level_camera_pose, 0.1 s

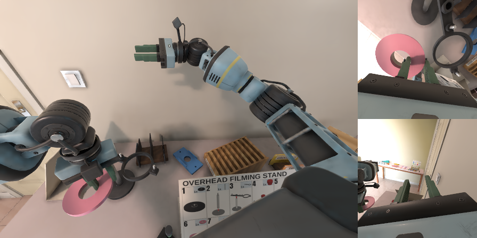R -140 50 469, -99 -1 -15, -14 -40 91, 40. L -212 342 178, 0 100 0, 82 0 57, 33. Base. Head -21 35. Camera 654, 0 58 82, 100 0 0
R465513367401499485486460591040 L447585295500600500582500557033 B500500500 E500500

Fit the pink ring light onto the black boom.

L457582303500600500587500548000
